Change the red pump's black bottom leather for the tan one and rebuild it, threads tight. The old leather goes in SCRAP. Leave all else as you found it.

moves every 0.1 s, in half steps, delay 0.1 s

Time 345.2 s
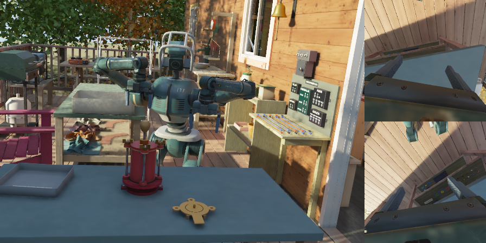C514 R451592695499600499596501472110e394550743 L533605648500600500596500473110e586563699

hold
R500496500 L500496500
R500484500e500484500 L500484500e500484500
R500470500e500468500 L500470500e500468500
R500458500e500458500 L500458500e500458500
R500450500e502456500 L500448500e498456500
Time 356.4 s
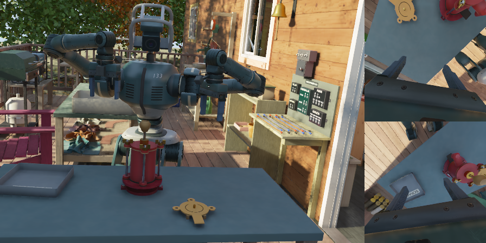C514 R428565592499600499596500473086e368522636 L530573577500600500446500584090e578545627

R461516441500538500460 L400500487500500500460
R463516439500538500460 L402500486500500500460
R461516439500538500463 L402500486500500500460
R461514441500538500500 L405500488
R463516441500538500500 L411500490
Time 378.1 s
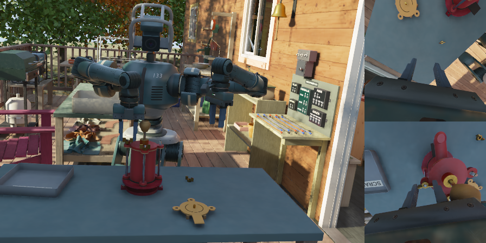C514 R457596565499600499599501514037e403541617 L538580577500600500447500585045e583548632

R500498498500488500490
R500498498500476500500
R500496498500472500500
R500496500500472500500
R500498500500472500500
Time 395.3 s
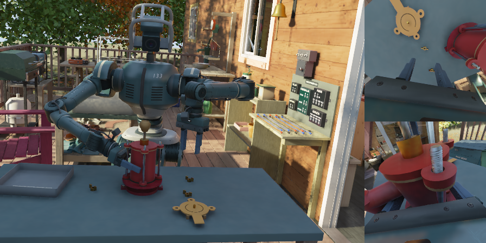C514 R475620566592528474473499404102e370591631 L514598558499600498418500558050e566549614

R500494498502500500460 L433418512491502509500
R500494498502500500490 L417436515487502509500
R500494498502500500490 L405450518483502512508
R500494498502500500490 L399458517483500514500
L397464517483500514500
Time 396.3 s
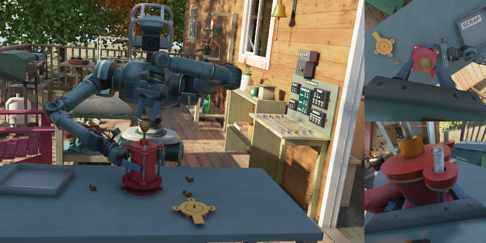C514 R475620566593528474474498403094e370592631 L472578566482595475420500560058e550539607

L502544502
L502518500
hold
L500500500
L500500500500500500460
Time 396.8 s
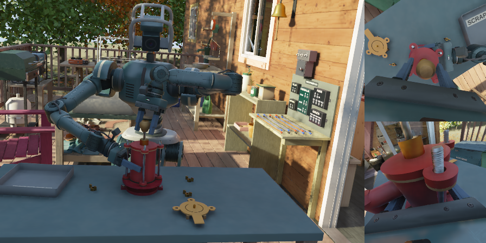C514 R475620566593528475474498403094e370592631 L472589566481595475420500560058e552544606

L500500500500500500460
L500500502500500500460
L500500502500500500460
L500500500500500500461
hold
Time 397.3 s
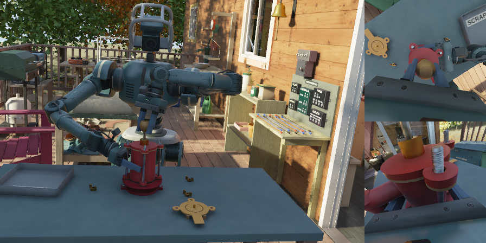C514 R475620566593528475474498403094e370592631 L472589566481595475420500560039e552544606

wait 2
R500490500 L500488502
R500484500 L500478502
R500472500 L500466500
R498462500 L500456502
R498466500 L500462502
R498478500 L500466504
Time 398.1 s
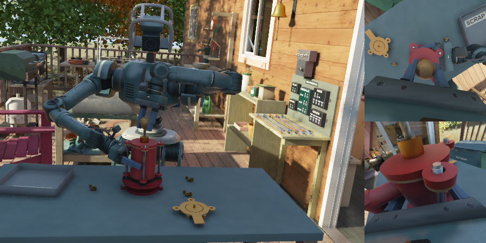C514 R475617566592528474474499404094e369588630 L472585565481595475420500560039e551543606

R498482502 L500474504
Re498490496
hold
hold
R498482502 L500482504
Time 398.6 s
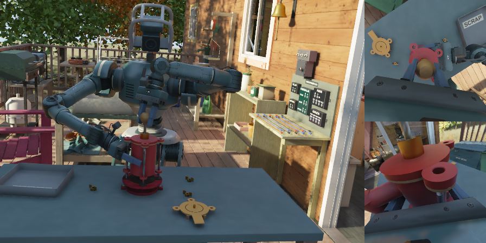C514 R475614566592528474473499404094e368586630 L472581565481595475420500560039e551541607

R498470502 L501470506498500498500
R498450502 L499450506
R498434502500500498500 L499432506e491468507
R498418502 L500416504e489460509
R498408502 L500406504498500500500e485458509
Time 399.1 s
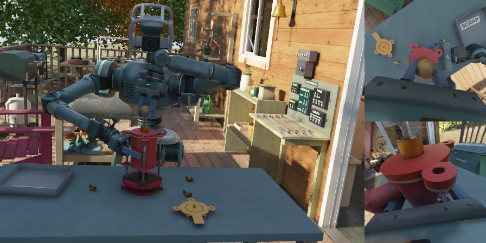C514 R475606566593528474473499404094e367580628 L471573566482595475420500560039e549537607

R498402502500500498500 L500402504e481458510
R498404502 L500402504e479460510
R497406506 L497404508e477458512
R489412513 L491412515e475460512
R473440533 L477438534e475468508
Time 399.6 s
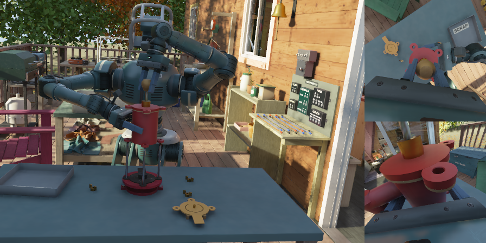C514 R475582567592528474473499404094e364562627 L471549566481595474420500560039e544526610

R458470552 L460468552e479476508
R451490561 L453490560e478482504
R451494561 L453494562e476484504
R453496560 L455496562e474482504
R453498560 L455496562e470482505
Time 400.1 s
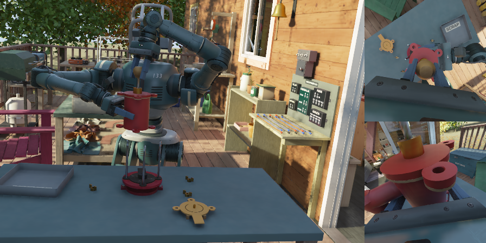C514 R464575579592527474473498404094e352556637 L461542578481595474420500560039e537520611

R451498561 L453496560e468480505
R451500561 L453496560e466480507
R453502560 L455500560e464482507
R455510558 L455508560e464486505
R460530552 L462526551e470494501
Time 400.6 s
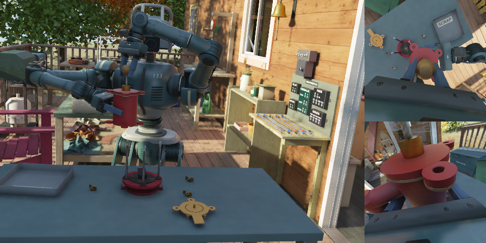C514 R451576595593527474473498404094e339557653 L447543595481595474420500560039e529516612

R469552541 L469548541e479506494
R484572523 L484568523e491518487
R495580508 L497576508e501524484
R500584502 L502580502e504530482
R500584502 L502580502e502530482
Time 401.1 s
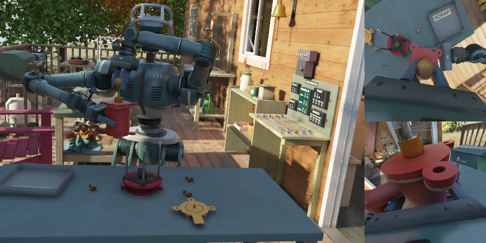C514 R444593604593527474473498404094e334568664 L440559603481595474420500560039e524519609

R500584504 L502580504e501530484
R500582504 L502578504e499530484
R500580504 L502574504e495532484
R498574504 L500570504e493530487
R498562504 L500558504e493524491
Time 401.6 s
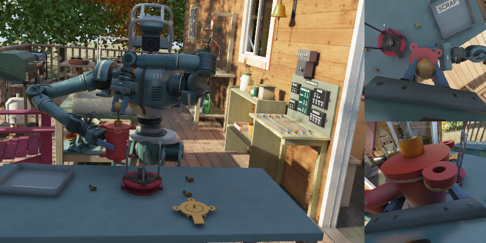C514 R444617603593527474473498404094e337583664 L440583603481595474420501560039e524528604

R500546502 L502542504e493518493
R500530502 L502526504e495512494
R500522504504500500500 L502518504e496506498
R500514504 L502510504e494504501
R500508502 L502504504e496502500
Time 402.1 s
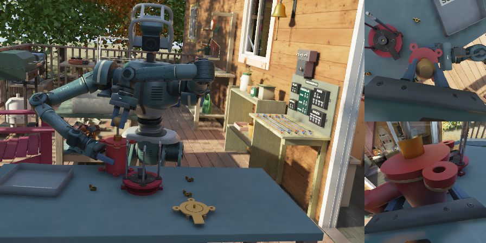C514 R444631603593527474474498404094e340592666 L440597603481595474420500560039e523534602

R498502500 L500498504e496500500
Le498500500
hold
hold
R500504502500500500510 L500504502500500500519
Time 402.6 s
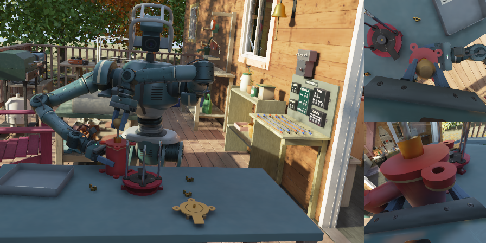C514 R444632603593527474474499404094e341592666 L440598603481595474420501560039e523535601

R500504502500500500508
hold
hold
hold
hold
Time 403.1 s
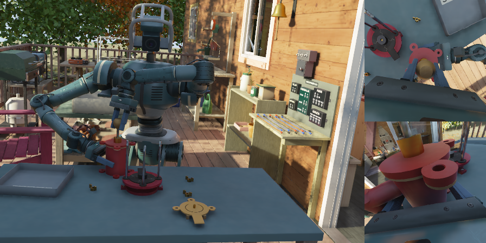C514 R444632604593527474474499404102e341593666 L440598603481595474420501560039e523535601

hold
hold
hold
hold
R494500501 L502490500
R484502501 L502474500
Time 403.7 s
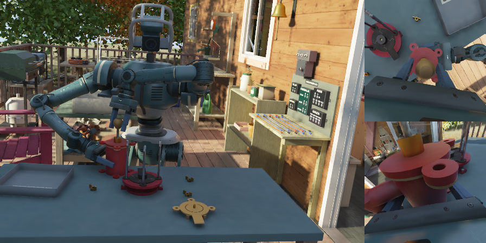C514 R444632604593527474474499404102e341593666 L440599603481595474420501560058e523535601

R470502507502502502500 L500448498
R455496514 L500418498
R441488517 L513418483504500498500
R435484520 L537444459509500493500e535484511
R435484518 L557478435513500491493
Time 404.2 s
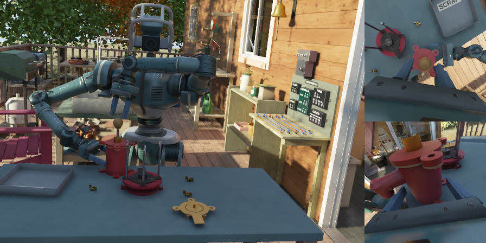C514 R434632606592528474473499404102e337589673 L442583602482595475420501560058e526529604

R435484518 L566504424515500489500
R445488515 L569520420515500489500
R461492511 L569524420517500488500
R478494506 L567522422515500489500
L566520424515500489500
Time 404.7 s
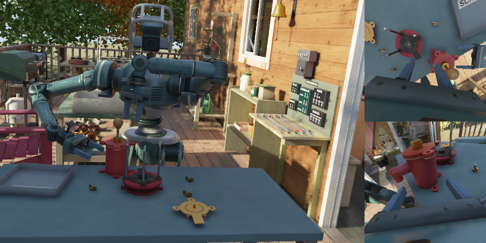C514 R419628611592528474473499404102e332582684 L459584582492599489420500560051e537535604

L555518435513500489500
L538512454507500493500
L520506476504500496500
L509502491
hold
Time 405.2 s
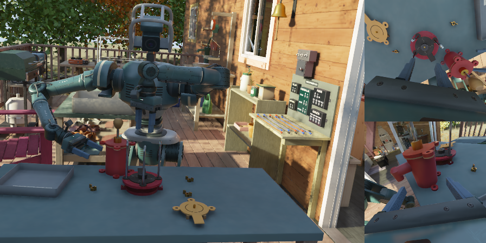C514 R418628611592528474473499404102e332581684 L472588567499600500420499560051e539539603

hold
hold
hold
L498512500
L500530500
L500558500
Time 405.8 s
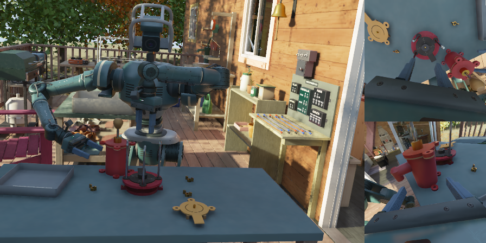C514 R418628611592528474473499404102e332581684 L472589567499600499420500560051e538540602

L500580500
L500592500
L500596500e501536494
L500596500
L500594500
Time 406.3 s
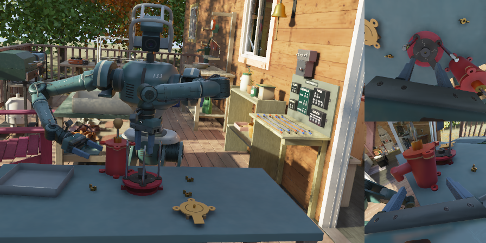C514 R418628611592528474473499404102e332581684 L473610567500600500420500560051e539549601

L500584500
L500568500
L500546500
L500528500
L500512500
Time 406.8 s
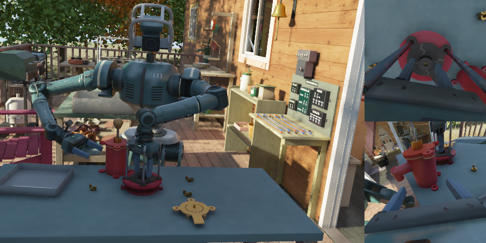C514 R418628611592528474473499404102e332581684 L473631567500600500420500560051e538559599

L500504500
hold
L500500500500500500460
L500498500500500500460
L500498500500500500460
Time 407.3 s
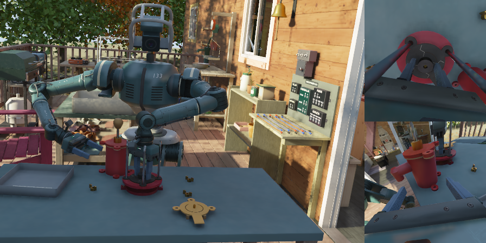C514 R418628611592528474473499404102e332581684 L473633567500600499420500560043e538560599

L500498500500500500462
hold
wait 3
R500490500502500504460 L500482500
R502476498507500509460 L500462500
R504456498512502519460 L500432500
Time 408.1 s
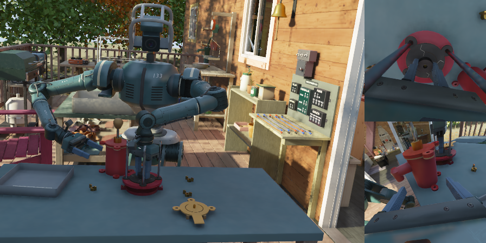C514 R418627611592529474473500404098e331581684 L473631567500600500420500560035e538559599

R506440495514502525460 L500408500
R506430495517504529460 L500392500
R506428495519504530460 L500390500500500500500
R506428495519506530463e500460472 L500392500
R503428494517506531500e501462466 L504396502
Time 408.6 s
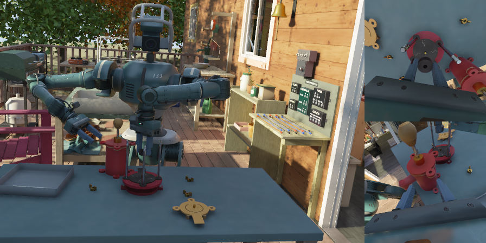C514 R419611610582553477470506405053e330570682 L473606567499600499420500560035e540548601

R503426492517508531500e506464453 L527408506500508500500
R507428491517508531500 L555428507500516500500e542468522
R515432487517508531500 L583466511500524500500e569486530
R522440480515508531500 L600498513500528500500
R534450471515508531500 L606514515502530500500
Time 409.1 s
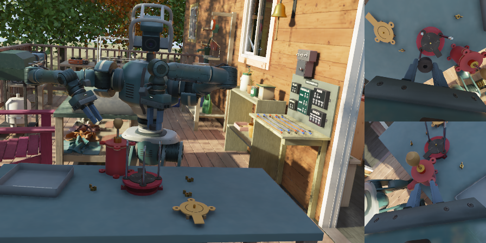C514 R421591607560578482460510409025e332559667 L484585569499600499427500568035e549539606

R547458462515508531500 L608514515502532500500
R560474453513508529500 L606518515500532498500
R570488446510508527500 L602526515500534498500
R575498441510508523500 L587544512500536500500
R577506439508506521500 L571564510500536500500
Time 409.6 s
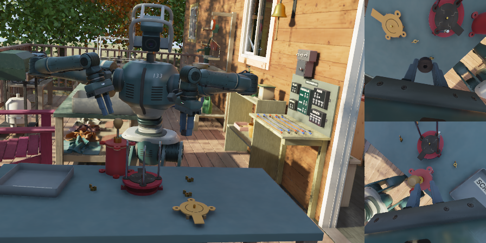C514 R435581596535593489451508413025e352545639 L513590573499600499451500587035e571546619

R577510441508506519500 L547584506500536500500
R575510441508506519500 L524596504500536500500e518526517
R575510439506506520500 L510604501500534500500
R577508441504504520500 L504606500500534500500
R575508443506504520500 L500608500500532500500
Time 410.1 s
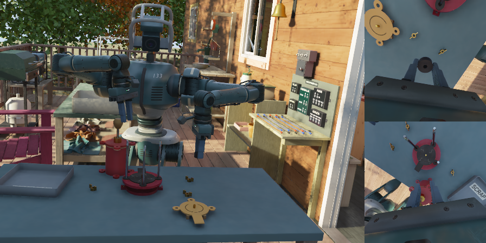C514 R456583580515599496444505418025e384539621 L524614575499600499483501599035e579555626

R568508446506504518500 L498604500498530500500
R549506460503504514500 L500592500498526500500
R532504475501502508500 L500574500500520500500
R515502487 L498550500500512500500
R504502496 L498528500
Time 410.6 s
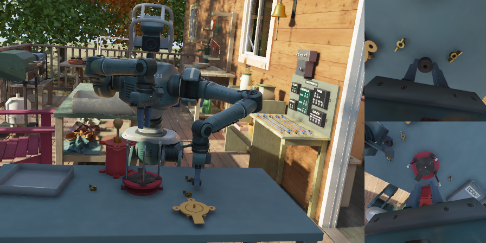C514 R471584568499600500440500420025e417540618 L525641575500600499510501600035e577564624

L500512500
hold
hold
L500504500500498500515
hold
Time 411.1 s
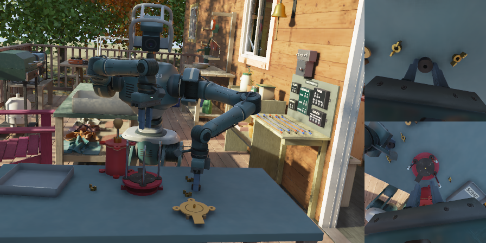C514 R472584567499600500440499420025e418540618 L525644575500600499512501599035e577565623

hold
hold
L500496500
L500486500
L500468498e504482504
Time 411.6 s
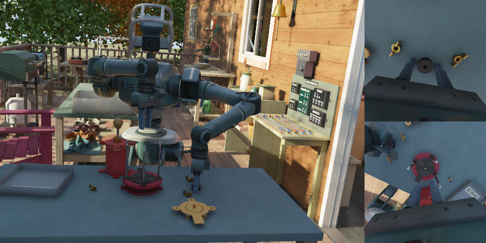C514 R472584567500600500440499420025e418540618 L525645575500600499511501599050e577565623

L501444490500504500500
R500504500 L498430478500508500500
R500516500 L495446448500516500500
R500532500 L493472416500526500500
R498560498 L491488402500530500500
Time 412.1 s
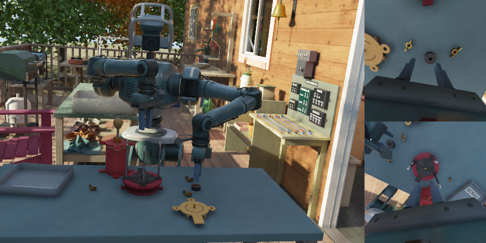C514 R472586567500600500440499420025e417540618 L524631568499600499518501598050e576560621

R500586498 L491492400500532500500
R500598500 L493494400500532498500
R500600500 L493494400500530498500
R500600500 L492494406498530500500
R500600500 L493496416498528500500
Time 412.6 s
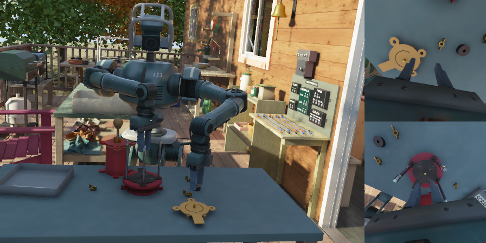C514 R472608567500600500440499420025e415551616 L522628541500600500546500589050e557562607

R500590500 L497496438498520500500
R500574500 L497498462498512498500
R500550500 L500500482
R502530500
R502514500
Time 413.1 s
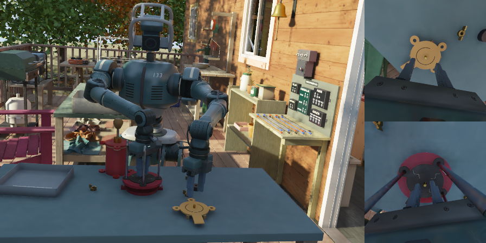C514 R472630567500600500440499420025e416563615 L521627527500600499560501580050e539564600

R500504500 L500500500
hold
R500500500500500500476
hold
hold
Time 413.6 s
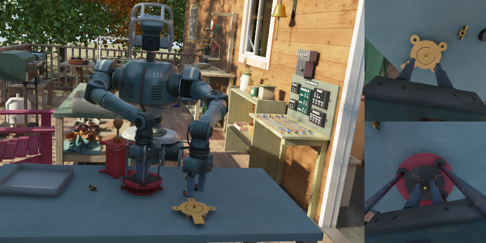C514 R472632567500600500440499420019e416564616 L521627527500600499560501580050e539564600

hold
hold
hold
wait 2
R500482500 L500514500500500500474
R500462500 L500528500
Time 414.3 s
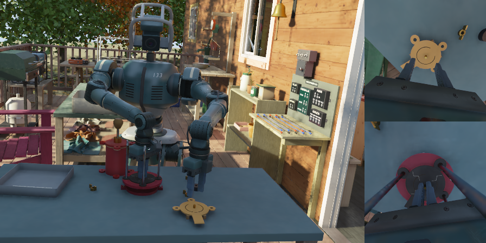C514 R472632567500600500440499420007e416564616 L522627527500600499559501580049e539564600

R498440500 L500544502
R500426500 L500552502
R500420500 L502544502
R500418500 L500528500
R500418500 L500512500
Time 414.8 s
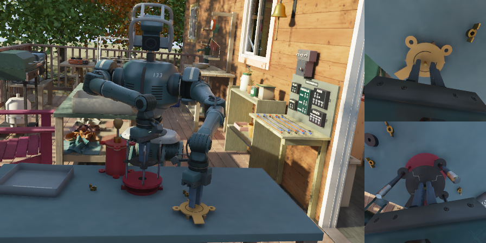C514 R472614567500600499440499420007e414555615 L522639527500600499560501580024e537569600

R500420500 L500502500500500500476
R500420500 L500500500
R496420500
R480426500
R458434498
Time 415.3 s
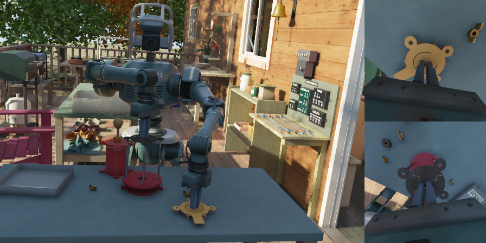C514 R471591567500600499440499420007e415544617 L522640527500600499560501580007e537570600

R427464494
R403494492 L500498500
R391508494 L500484498
R391512494 L500464500500498500500
R391512496 L498442502500488500500
